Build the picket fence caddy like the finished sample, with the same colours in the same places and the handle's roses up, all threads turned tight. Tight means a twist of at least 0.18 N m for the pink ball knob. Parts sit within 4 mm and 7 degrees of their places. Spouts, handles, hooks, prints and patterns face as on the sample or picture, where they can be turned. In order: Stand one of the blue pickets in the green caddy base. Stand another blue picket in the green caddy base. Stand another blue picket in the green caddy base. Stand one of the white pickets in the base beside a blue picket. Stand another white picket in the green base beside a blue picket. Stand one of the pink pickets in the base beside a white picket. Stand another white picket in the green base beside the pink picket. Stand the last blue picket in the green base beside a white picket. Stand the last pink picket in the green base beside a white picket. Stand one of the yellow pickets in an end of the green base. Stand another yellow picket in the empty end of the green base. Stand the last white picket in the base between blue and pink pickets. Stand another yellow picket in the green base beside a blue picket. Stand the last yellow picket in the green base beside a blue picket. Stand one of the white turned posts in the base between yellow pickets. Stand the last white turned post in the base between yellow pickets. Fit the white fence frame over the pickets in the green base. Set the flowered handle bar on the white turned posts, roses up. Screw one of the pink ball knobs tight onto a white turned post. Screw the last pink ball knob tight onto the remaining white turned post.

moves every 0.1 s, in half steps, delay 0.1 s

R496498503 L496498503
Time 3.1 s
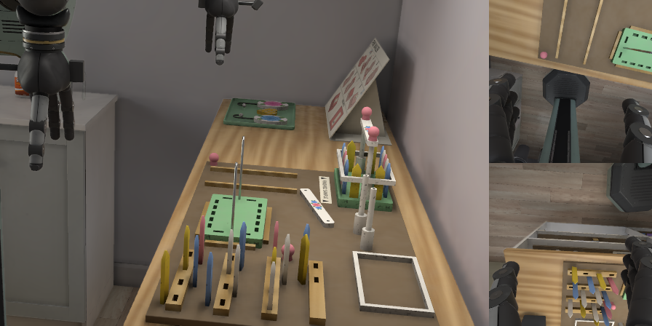C519 R429590516500600500493500600126t500425645i523574647m500574647r477574647e363495541 L490579674500600501506501400126t500576645i523426647m500426647r477426647e455489738

Ri500503499r500503499
Ri500511495r500511495
R499498502i500517491r500517491
Ri500521487r500521487
Ri500517489r500517489
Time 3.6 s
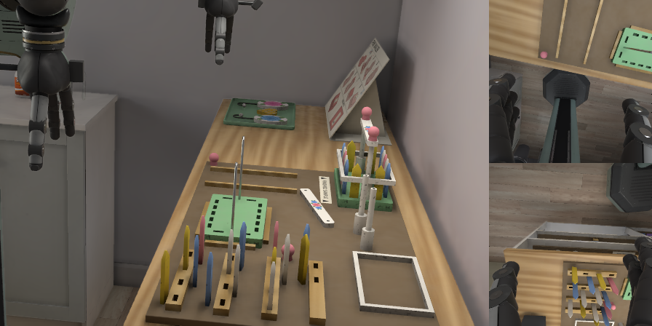C519 R429590516500600500493500600126t500425645i523586641m500574647r477586641e363495541 L490579674500600501506501400126t500576645i523426647m500426647r477426647e455489738

Ri500512492r500512492
Ri500508494r500508494
hold
hold
R498498504t500504500m500496500 L501500507
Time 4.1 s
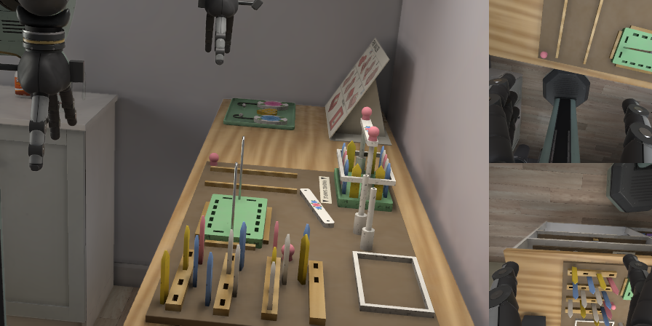C519 R429590516500600500493500600126t500424645i523602630m500574647r477602630e363495541 L490579674500600501506501400126t500576645i523426647m500426647r477426647e455489738

R500498504t500507500m500493500 L503502515e495494504
R502498505t500510500m500490500 L505506537e489486517
R503498506t500511500m500490500 L511510563e489490537
Rt500509500m500490500 L513514580e491500554
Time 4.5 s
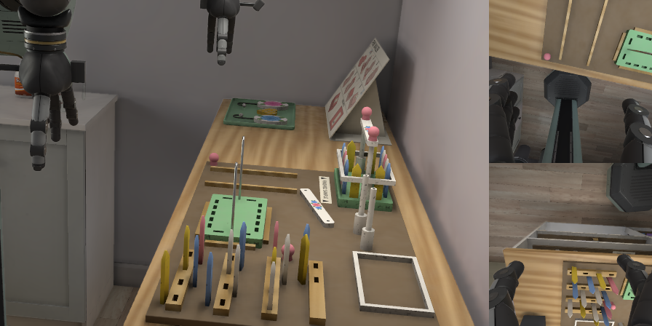C519 R429591516500600500493499600114t500433645i523603629m500565647r477603629e363495541 L491580679499600501506501400126t500576645i523426647m500426647r477426647e454487740

R500496504t500508499m500490499 L513516589
Rt500506499m500489499 L510516590
Rt500506500m500489500 L506516588
Rt500507500m500489500 L502516588
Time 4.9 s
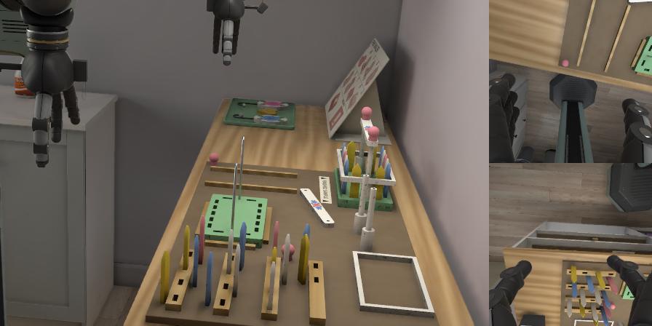C519 R430590517500600500493500600093t500442645i523603629m500552646r477603629e363495541 L494584698499600500506500400126t500576645i523426647m500426647r477426647e452488753

Rt500508500m500489500 L497516588e483518564
Rt500509500m500488500 L495516588
Rt500509500m500488500 L490516588
Rt500509500m500488500 L488514585
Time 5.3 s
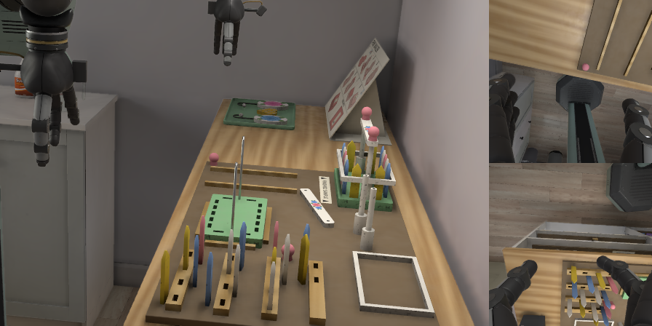C519 R430590517500600501493499600072t500450645i523603629m500539646r477603629e363495541 L494588716499600500506500400126t500576645i523426647m500426647r477426647e447492768

Rt500509500m500488500 L487516582
Rt500509500m500488500 L482516582
Rt500509500m500494500 L480516582
Rt500510500m500495500 L477516579
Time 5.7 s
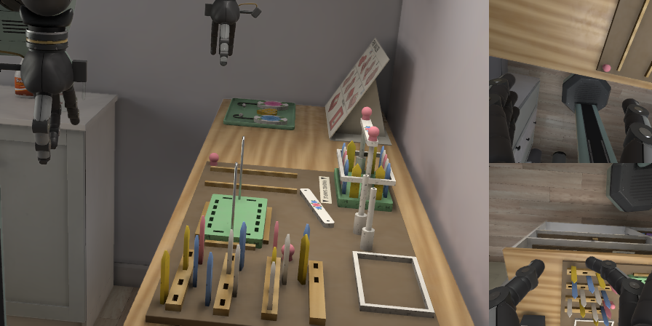C519 R430590517500600500493500600048t500459645i523603629m500525647r477603629e364495541 L491591734499600500506500400126t500576645i523426647m500426647r477426647e440495781

Rt500511500m500496500 L474516577e461512547
Rt500512499m500497500 L471518578e456512547
Rt500512499 L467516576
Rt500505499i500499501m500492498r500499501 L464516574
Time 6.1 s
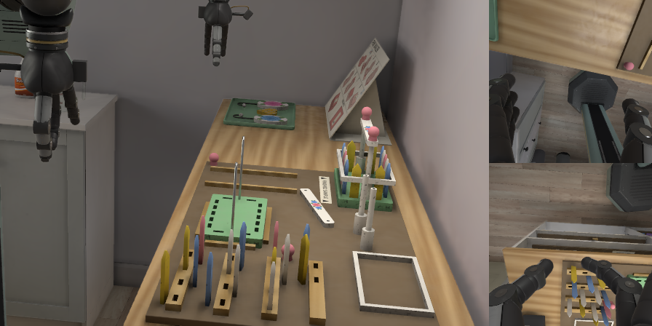C519 R430590517500600500493500600033t500471645i523603629m500521647r477603629e364495541 L485595750499600500506500400126t500576645i523426647m500426647r477426647e431498792

Rt500513496i500497503m500477491r500497503 L463516571
Rt500502500i500500499m500501500r500500499 L461518570
Rt500503500i500500499m500501501r500500499 L460518565
Rt500499502i500502498m500513505r500502498 L455516564
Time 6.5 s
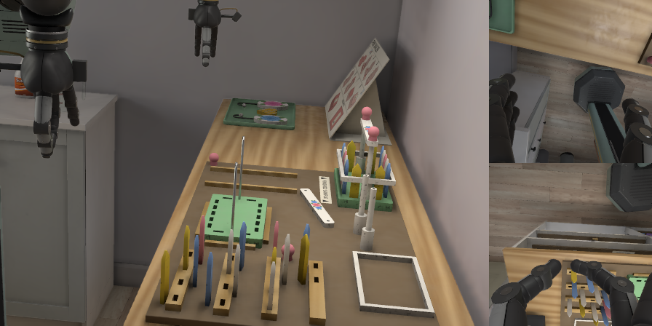C519 R430590517500600500493500600014t500479643i523601631m500511643r477601631e364495541 L477599765499600500506500400126t500576645i523426647m500426647r477426647e420504802

Rm500507502 L455516562e441528536
L454516559
L455514553
L463512541
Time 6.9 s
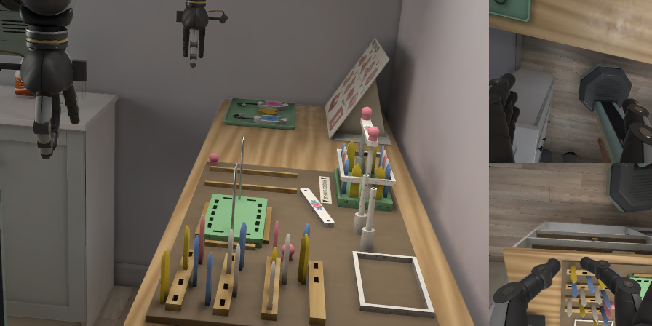C519 R430590517500600500493500600024t500478645i523603629m500520647r477603629e364495541 L468603778499600500506500400126t500576645i523426647m500426647r477426647e407511810

L475508525
L487504511
hold
hold
